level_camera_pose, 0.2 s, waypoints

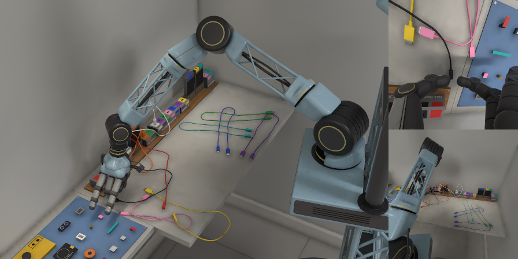R -311 1428 1466, -11 98 -14, -36 -17 -92, 14, tips 0 -20 158, 30 123 159, 0 18 160, -30 124 157. Base. Camera 2290, -1 61 79, 100 2 0
R422857616489598486464483408014t500500500i500500500m500500500r500500500 B500500500

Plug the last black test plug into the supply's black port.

R424860616489598486460483410014i500502498
